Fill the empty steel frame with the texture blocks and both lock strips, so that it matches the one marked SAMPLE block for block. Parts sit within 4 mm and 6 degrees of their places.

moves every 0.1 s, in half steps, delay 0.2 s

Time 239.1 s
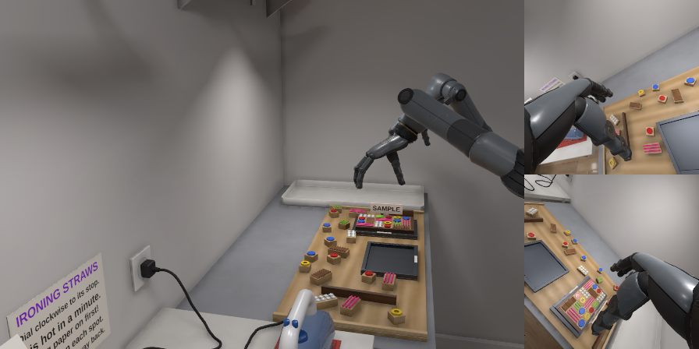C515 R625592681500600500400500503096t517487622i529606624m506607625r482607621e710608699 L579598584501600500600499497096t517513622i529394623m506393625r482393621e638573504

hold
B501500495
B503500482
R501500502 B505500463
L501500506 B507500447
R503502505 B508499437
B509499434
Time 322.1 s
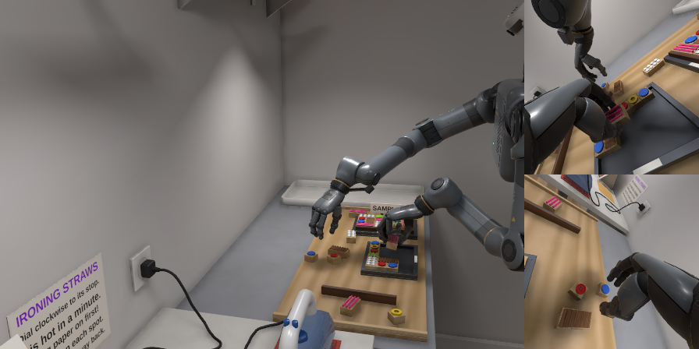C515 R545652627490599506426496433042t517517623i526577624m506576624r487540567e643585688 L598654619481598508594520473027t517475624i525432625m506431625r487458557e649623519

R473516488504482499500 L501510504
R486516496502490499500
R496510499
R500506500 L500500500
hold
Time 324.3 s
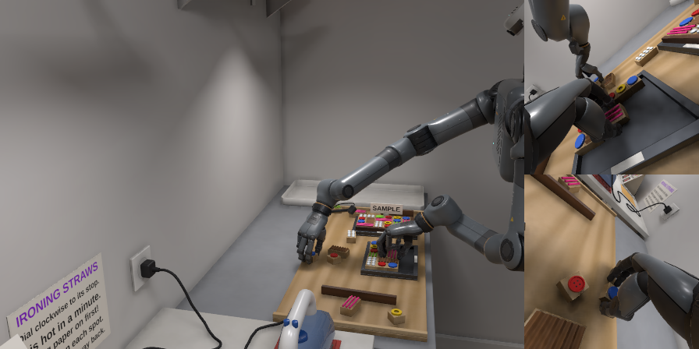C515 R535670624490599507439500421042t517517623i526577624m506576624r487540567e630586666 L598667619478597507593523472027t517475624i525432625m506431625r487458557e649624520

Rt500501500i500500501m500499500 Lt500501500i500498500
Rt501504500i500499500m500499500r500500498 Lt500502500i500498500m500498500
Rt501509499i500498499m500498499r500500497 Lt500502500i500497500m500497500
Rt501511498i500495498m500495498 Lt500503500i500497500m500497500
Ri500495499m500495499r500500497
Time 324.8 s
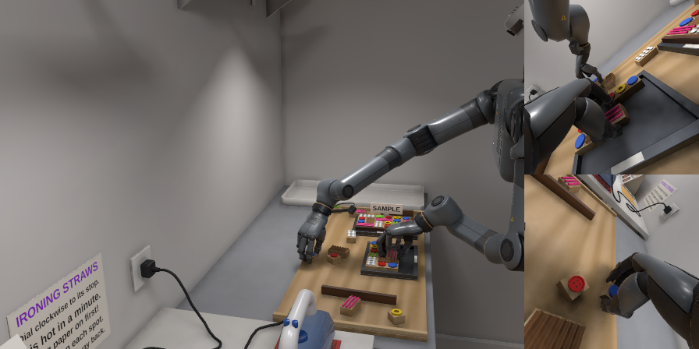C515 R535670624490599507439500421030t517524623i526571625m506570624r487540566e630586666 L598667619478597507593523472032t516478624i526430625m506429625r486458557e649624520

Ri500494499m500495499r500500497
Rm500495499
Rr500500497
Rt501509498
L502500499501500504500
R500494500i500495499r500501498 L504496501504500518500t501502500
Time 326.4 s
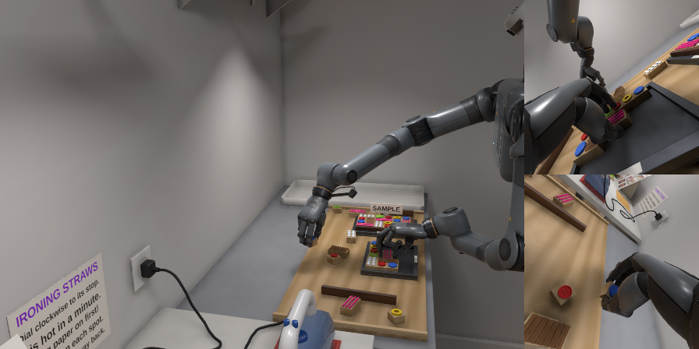C515 R535656624490599507439500421027t517526623i526570624m506569624r487542556e630580675 L595664620454588514584548475037t517480624i526427624m506427625r487460566e646623518

L491498503
hold
Lt500498500
L504500499
L508496499t500497499
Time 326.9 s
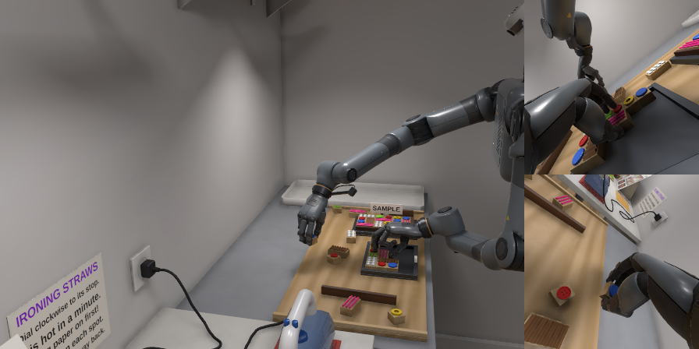C515 R535655624490599507439500421027t517526623i526570624m506569624r487542556e630580675 L592664621454588514584548475038t517481624i526427624m506427625r487460566e645623519

L510488499t500497499
L509478501t500499500
L507468502t500501500
L504460501e497498499
L502462499
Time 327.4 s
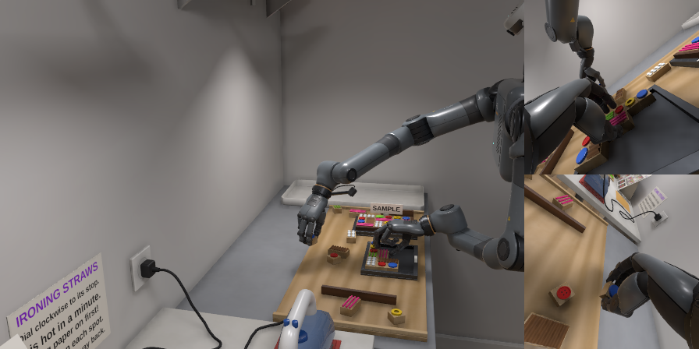C515 R535655624490599507439500421027t517526623i526570624m506569624r487542556e630580675 L594662621454588515584548475035t517478623i526427624m506427625r487460566e646623518

L500470500
L500480500
L501488502
hold
hold
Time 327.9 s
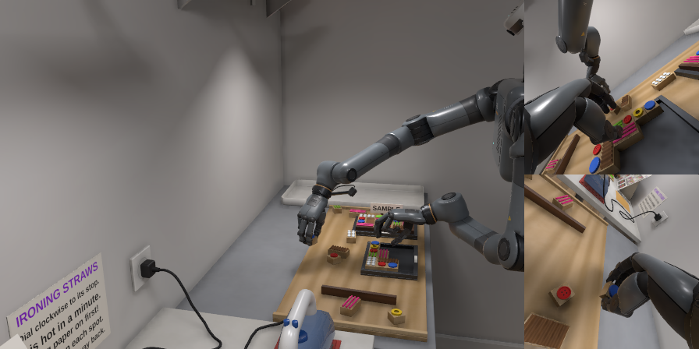C515 R535655624490599507439500421027t517526623i526570624m506569624r487542556e630580675 L594653621454588514584548475036t517479623i526427624m506427625r487460566e646623518

hold
R518496502499498503500 L493496487499508498500t500506500i501494500m500494500
R536490506499494503500 L486492473498516494500t500511500i501488500m500489500
R560490513497490503500 L478492457495526493500t500516500i502484500m500484500
R580494516493486505500 L470494445495536491500t500513500i501487500e454448406
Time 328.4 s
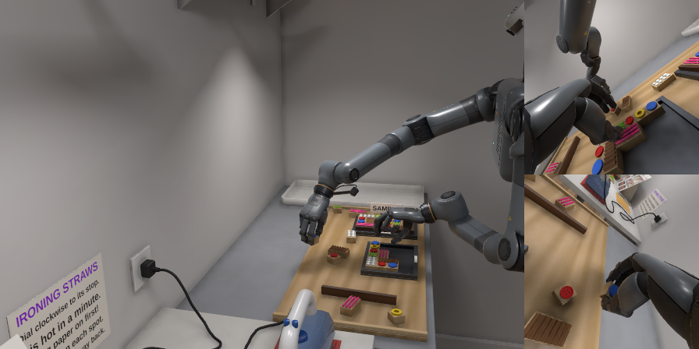C515 R537655624489599507440499420027t517526623i526570624m506569624r487542556e631580676 L593652619456588516584547472041t517482623i526425624m506424625r487460566e645622516

R600498520491482505500 L462494435494546489500e440424390
R612500522491480505500 L458494428492552490500e436400389
R616502523489480506500 L456496424492554488500e433380401
R616502523489478506500 L456496424490554489500e434370421
R618502522489478504500 L457496426488552491500e435366442
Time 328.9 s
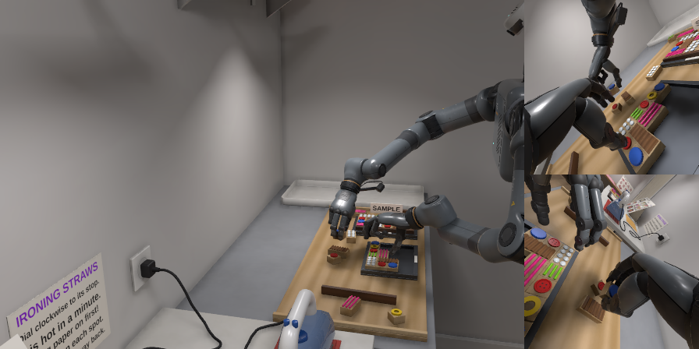C515 R562653629483599499453491412027t517526623i526570624m506569624r487542556e648579695 L585651603472593525569537438071t517497623i528410625m506410625r487460566e633605491

R614504522489480504500e577468545 L457498426488552491500
R596508519491484503500 L458500430487550492500
R576512516492486501500t500510498i500496499r500501500 L460498436487546494500
R556518510494488500500 L458500434488546496500
R539520508496492501500 L456500429486548496500e450418528
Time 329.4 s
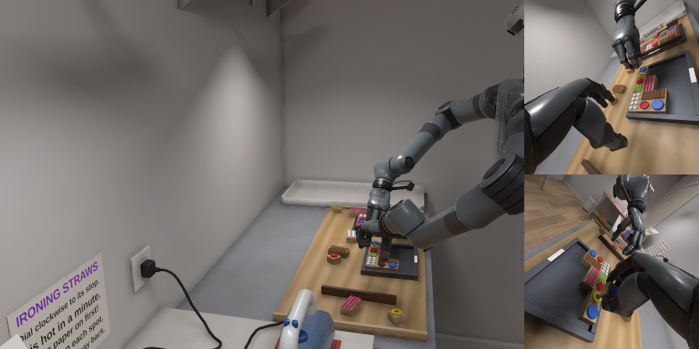C515 R591654634479597487469480407027t517526623i526570624m506569624r487542556e670573709 L575650584491597523533525409071t517497623i528410625m506410625r487460566e616570478

R525520504497494499500 L456500424484552497500
R513516502 L459504421482554498500
R504508501 L458506424483554500500
L459508425484554502500
L463512430484550503500
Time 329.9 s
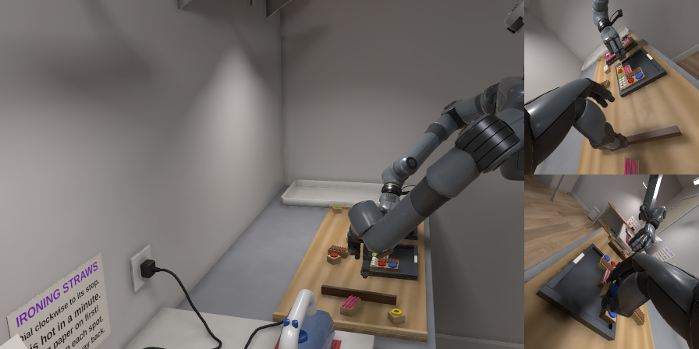C515 R599659636480596483475478406027t516526623i526570624m506569624r486543556e676573710 L564650564500599513488513402071t517497623i528409625m506410625r487460566e604551484

R500500500 L469516441486544503500
L476518455488534502500
L482520466492524503500
L489518481494516502500
L495514491
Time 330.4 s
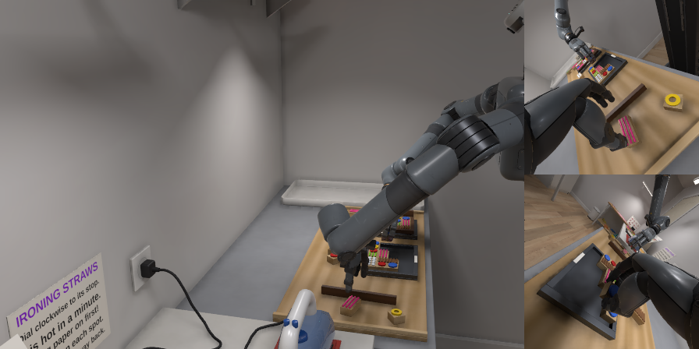C515 R599659636481597483475478406027t516526623i526570624m506569624r486543556e676573710 L556652548501600503452503412071t517497623i528409625m506410625r487460566e598553490

L499508496498502501500
hold
hold
R500502500 L500502500
R497508497 L500514500
R495516493501498496500 L498526501
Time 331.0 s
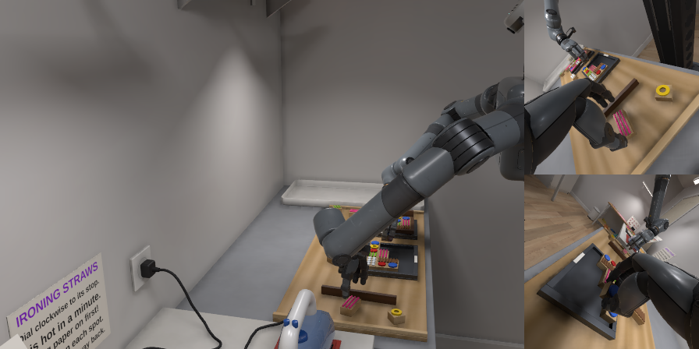C515 R599659636480597483475478406027t516526623i526570624m506569624r486543556e676573710 L554655545500600501446501416071t517497623i528409625m506410625r487460566e596555492

R494524496 L497538499
R494530500 L497544499500498500500
R498528501 L499542498
R500522500 L500534500
R495514504 L502522499
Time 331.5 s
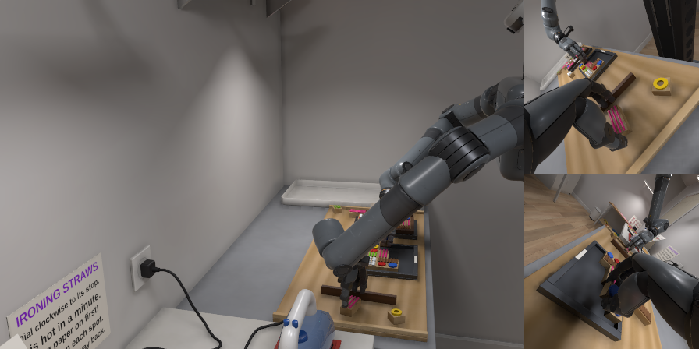C515 R597664635483597483475479406027t516526623i526570624m506569624r486543556e674577708 L554663545501600501447501415071t517497623i528409625m506410625r487460566e595560494

R492506503t501507499i500497500m500496499 L500514500t500496500i500504500m500503500
R494502502t500502500i500499500m500499500 L501506502t500494500i499506500m500505500
Rt500499500i500501500m500501500 L501502504t500494500
Rt499499500i500501500m500501500 L501500502t500495500i499506500m500505500
R499500503497500499500t500498500i500502500m500502500 Lt500499500i500501500m500505500
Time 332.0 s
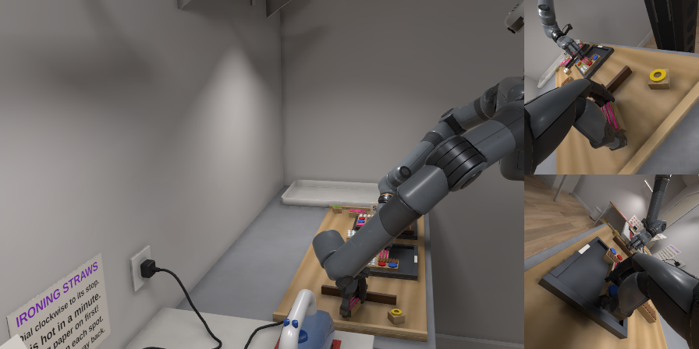C515 R597668635483597483475479406028t517525623i526570625m506569625r486543556e673579707 L554669545500600501447501415066t517494623i527412624m506412625r487460566e595564496

R501496504482498498500i500502500m500502500 Lm500500499
R503492508467496497500m500502500 Lt500495500i500502500m500501499
R503488508461496497500t500499500i500499500 L500494500t501490500i500504500m500502499r500500497
R502490506463496498500t500499500i500499500r500499502 L501484502t501488500i500506500m500505500
R499494496478498497500t500498500r500499505 L500470500r500500497
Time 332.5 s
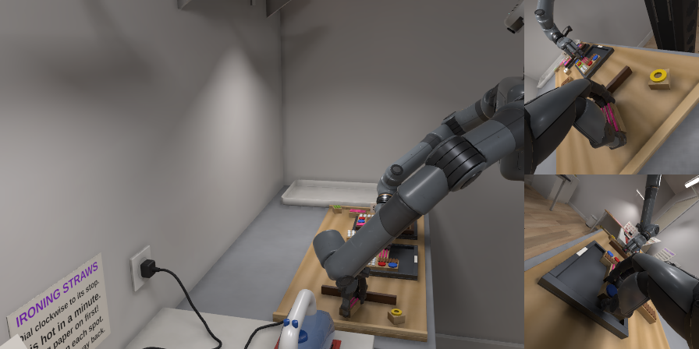C515 R597667636484594471476468408033t517523623i526573625m506572625r486543556e676584705 L554669546500600501447501415062t517493623i527415624m506414624r487460566e595564496

R495498487i500501500r500499505 L500458500t500489500i499507500m500506500r500500497
R493500481r500499505 L500450500r500500497
R493500479500500500500r500499505e486500496 L500452500
R493498479r500499504 L500462500r500500497
R494500483 L500474500
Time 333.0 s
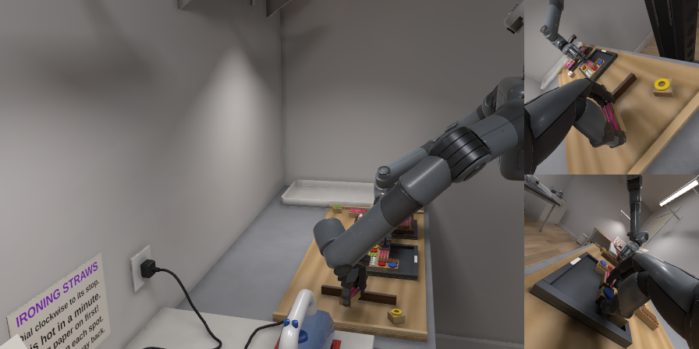C515 R596665634486588455477453415034t517521623i526572625m506573625r487542561e677590702 L554662546500600501447501415059t517491624i527416625m506415625r487460562e596558493

R495502487 L500486500
R497500492 Lt502488499r500499498
hold
hold
R501498502t500502500 L500498500r500499499
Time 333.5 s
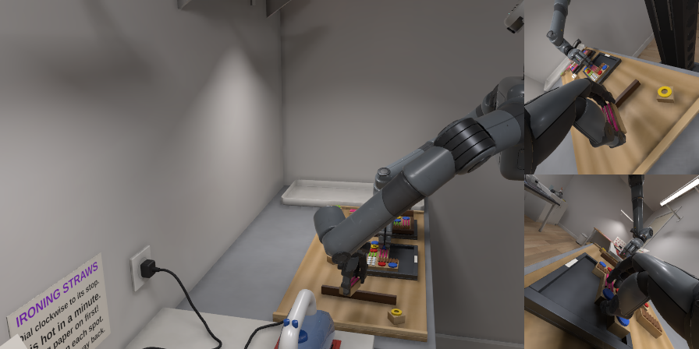C515 R595665630486588455477453415037t517519624i526573625m506573625r487541566e675590701 L554654546500600501447501415059t516491624i527416625m506415625r487459558e597554491

R504496505
R505488507t500503500
R506478506
R506466504t500501500r500500501
R503460503t500499500
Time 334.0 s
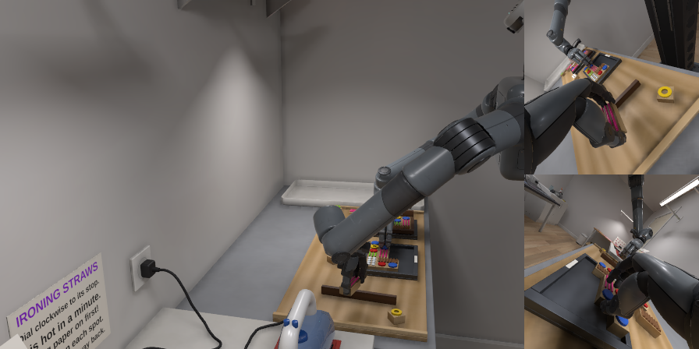C515 R595664631486588455477453415035t517521624i526573625m506573625r487541566e675589702 L554654546500600501447501415059t517491624i527416625m506415625r487458557e597554492

R501462502
R500468500e500478513
R500478500
R500490500
L500500500
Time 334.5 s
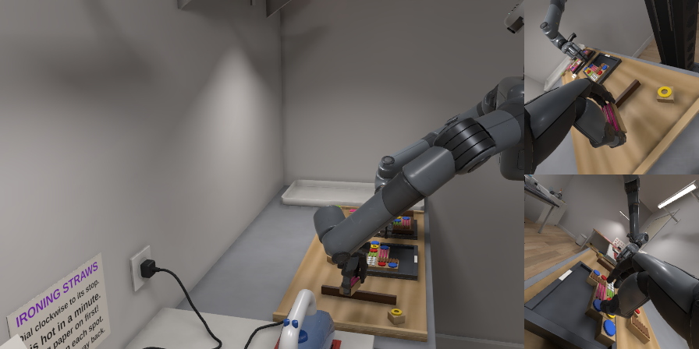C515 R596655631486588455477453415035t517521624i526573625m506573625r487541566e677584706 L554654546500600501447501415059t517491624i527416625m506415625r487458557e597554491

hold
hold
Re507510495
Re519530487
Re527544480 Lt500489499r500499500
Re529548475
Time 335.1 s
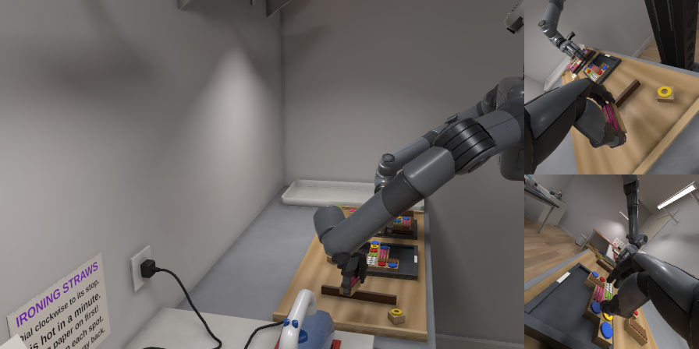C515 R596653631486588455477453415035t517521624i526573625m506573625r487541566e678584706 L554654546500600501447501415059t517491624i527416625m506415625r487458557e597554492

Re530550470
Re529550467
Re519534474
hold
hold
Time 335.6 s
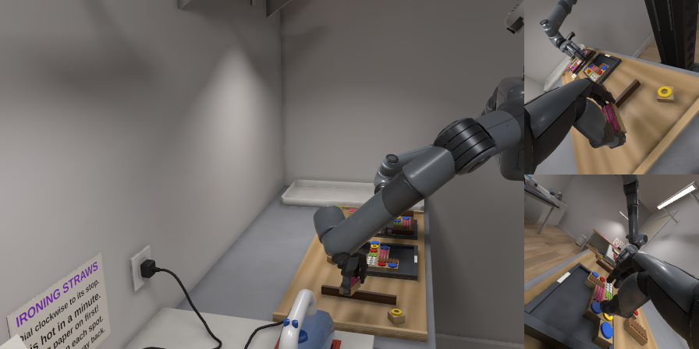C515 R596653631486588455476453415035t517521624i526573625m506573625r487541566e686597699 L554654546500600501447501415059t516491623i527416625m506415625r486457557e597554491

hold
R498494505502506499500t500497500i500504500m500504500 L510494511498498501500
R492492513506516498500 L524490526
R486492522509528497500t500497500 L541488543499494503500
R484494527511538496500i500501500 L553490560499492503500
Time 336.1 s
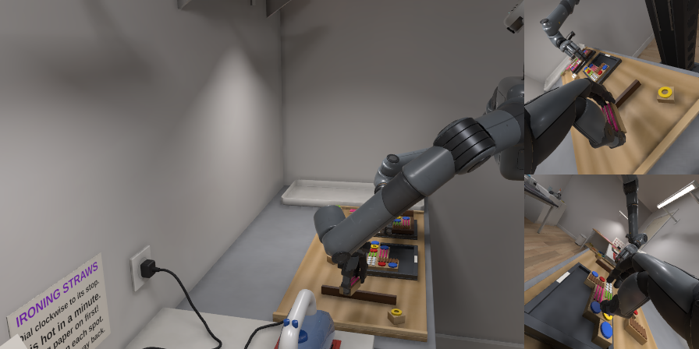C515 R595653632486588455475453415036t517520624i526573625m506573625r487541566e687598698 L555654547500600500447500415059t516491623i527416625m506415625r486457557e597554491

R480496533514546493500 L566494574498490501500
R475500536516552490500 L574498584498488501500e492484507
R471498538514554491500e524506496 L575500588498488501500e486488515
R470496536511554490500e530540470 L575500588498488501500
R470498536511554488500e527562450 L577498587498488501500
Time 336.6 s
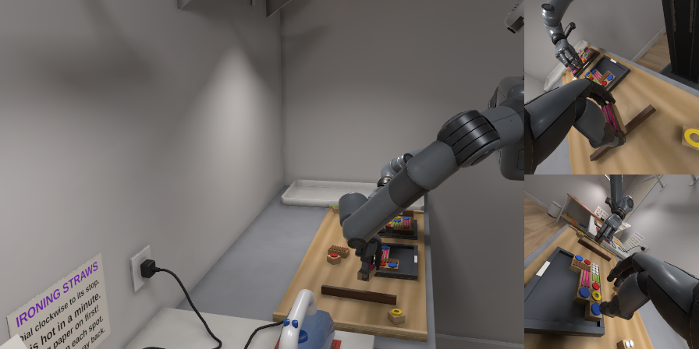C515 R591652639479593471447464423042t516518624i526576625m506576625r487541566e692592702 L568652561499600498453498412059t516491623i527416625m506415625r486457557e597550491

R469498538511556488500 L577498587499490503500
R468500541510556486500 L579500587499490503500
R468500543509556484500 L577502587498488501500
R467504544507556483500 L568508578497490499500
R468506541504554482500 L557514565497492499500
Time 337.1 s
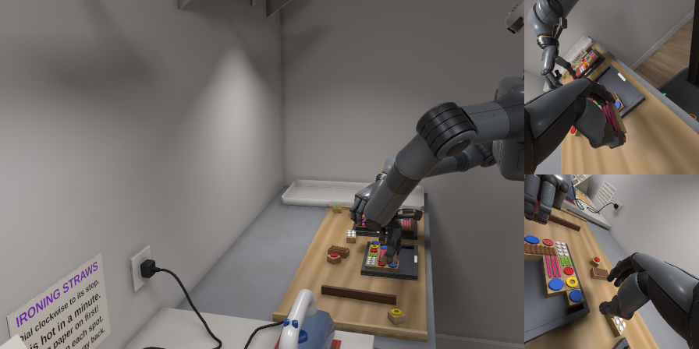C515 R582651651482598492410480461042t516517624i526576625m506576625r487541566e697605690 L591652587497600495464494407059t516491623i527416625m506415625r486457557e589547502

R472508535503548484500 L539516546500494500500
R476514529504540486500 L524518527500496500500
R482518521503530490500 L515514512
R488518515502522493500 L506510504
R494514508501512496500
